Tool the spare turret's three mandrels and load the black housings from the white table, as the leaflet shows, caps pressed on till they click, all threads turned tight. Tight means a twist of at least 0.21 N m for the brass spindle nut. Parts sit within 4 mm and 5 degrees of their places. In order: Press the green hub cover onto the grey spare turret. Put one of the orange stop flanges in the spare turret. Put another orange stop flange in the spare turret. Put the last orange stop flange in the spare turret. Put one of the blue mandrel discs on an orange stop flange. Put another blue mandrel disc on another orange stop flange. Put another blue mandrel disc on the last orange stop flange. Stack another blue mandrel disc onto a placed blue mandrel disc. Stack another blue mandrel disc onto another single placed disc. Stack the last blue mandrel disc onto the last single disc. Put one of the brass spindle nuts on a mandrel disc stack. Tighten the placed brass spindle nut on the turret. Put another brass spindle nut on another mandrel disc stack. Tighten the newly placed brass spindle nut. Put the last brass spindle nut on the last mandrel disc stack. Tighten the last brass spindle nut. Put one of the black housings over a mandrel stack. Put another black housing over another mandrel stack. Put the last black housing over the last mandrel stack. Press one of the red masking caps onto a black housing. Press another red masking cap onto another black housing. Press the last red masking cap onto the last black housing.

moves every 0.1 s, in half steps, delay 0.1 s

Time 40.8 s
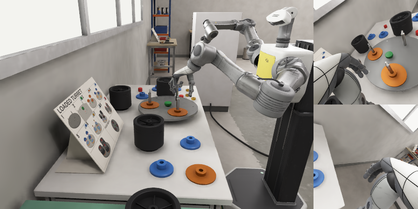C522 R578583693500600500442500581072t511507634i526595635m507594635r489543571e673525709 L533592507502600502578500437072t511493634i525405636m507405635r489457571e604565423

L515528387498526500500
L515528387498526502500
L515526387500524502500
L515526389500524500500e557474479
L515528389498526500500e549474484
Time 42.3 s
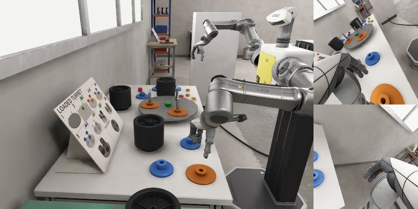C522 R578582693500600500442500581072t511507634i526595635m507594635r489543571e673525709 L542616423499600502522502403072t511493634i525405636m507405635r489457571e630564411

L504530490
L502508500
hold
L502498502
L502502500t500497500i500501500m500502500
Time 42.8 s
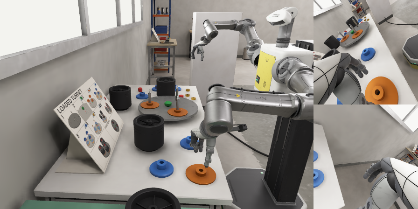C522 R578583693500600500442500581072t511507634i526595635m507594635r489543571e673525709 L543620422500600500521500402072t511493634i525405636m507405635r489457571e629566411

L500520504t501494500i500505500m500505500
L500540506500502500500t501491500i500508500m500508500
L500556506t502490500i500510500m500510500
L502560504t502489500i500510500m500511500e494524504
L502552502t502490500i500511500m500511500
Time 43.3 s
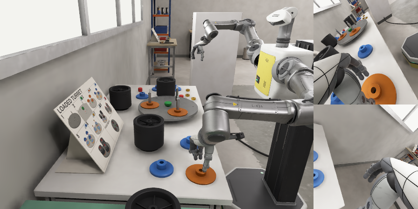C522 R578582693500600500442500581072t511507634i526595635m507594635r489543571e673525709 L542631423500600500520500402048t513481634i525416636m507417635r489457571e628571412

L502536500t501491501i500511500m500511500
L502520502t501492501i500511500m500511500
Lt500502500i500501500m500501500
Lt501487496i499505498m500505497r500500499
Lt503471491i498512496m500511495r500500497
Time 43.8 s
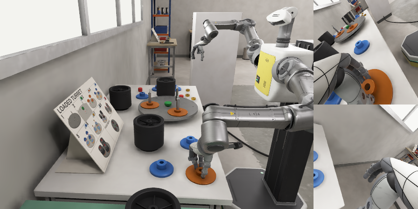C522 R578583693500600500442500581072t511507634i526595635m507594635r489543571e673525709 L542636423500600500520500402034t514476634i526426636m507426635r489457571e628573412

Lt504462486i498517495m499517493
Lt504464487i498517495r500500497
Lt504463486i497520494m499518493r500500497
Lt504463486r500500497
Lt504463486r500500497
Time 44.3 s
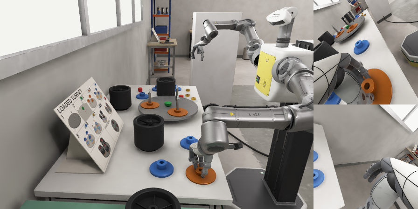C522 R578583693500600500442500581072t511507634i526595635m507594635r489543571e673525709 L542636423500600500520500402031t515474634i525426635m506427635r489456566e628573412

L502492500t504463486m500518493r500499497
L502468502t504463486r500499497
L504442508t504463486
L508424532500506500500t504463486r500499498
L515424561500512500500t503463486
